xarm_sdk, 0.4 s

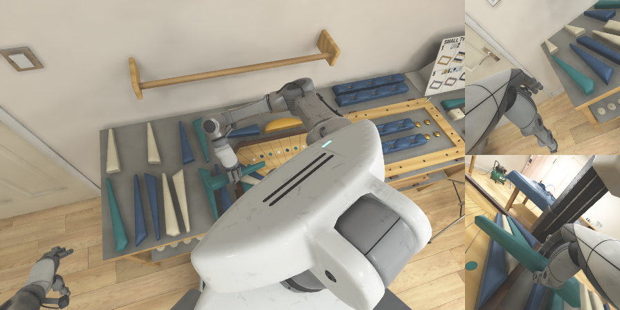R 371 -234 906, -22 10 -97, -93 28 24, 31, tips 15 27 134, 24 74 135, 7 74 135, -11 74 132. L 481 399 974, 0 0 -100, -91 42 0, 104, tips 9 10 133, 25 -112 135, 6 -113 135, -11 -113 131. Base. Camera 108 93 1839, 31 -37 -88, -71 -70 4
right.set_servo_cartesian([371.3, -233.9, 906.1, 166.2, 2.0, -107.3])
right.set_gripper_position(254)
right.move_thumb(14.7, 26.9, 134.0)
right.move_index(24.5, 73.8, 135.2)
right.move_middle(6.9, 74.4, 134.9)
right.move_ring(-11.3, 74.3, 131.6)
left.set_servo_cartesian([481.0, 398.5, 973.7, -179.8, -0.1, -115.1])
left.set_gripper_position(850)
left.move_thumb(8.8, 9.9, 133.1)
left.move_index(24.9, -112.4, 134.9)
left.move_middle(6.5, -112.6, 135.3)
left.move_ring(-11.4, -113.2, 131.3)
base.move(0.0, 0.0, 0.0)

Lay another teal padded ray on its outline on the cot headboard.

right.set_servo_cartesian([354.6, -307.9, 906.6, 160.2, 3.0, -141.4])
right.set_gripper_position(132)
right.move_thumb(15.7, 45.8, 129.0)
right.move_index(23.5, 63.1, 132.4)
right.move_middle(6.7, 68.9, 133.1)
right.move_ring(-11.2, 71.7, 130.7)
left.set_servo_cartesian([480.8, 398.0, 973.9, -179.9, -0.1, -115.1])
left.move_index(24.9, -112.5, 134.8)
left.move_middle(6.5, -112.5, 135.3)
base.move(0.1, 0.2, 0.0)
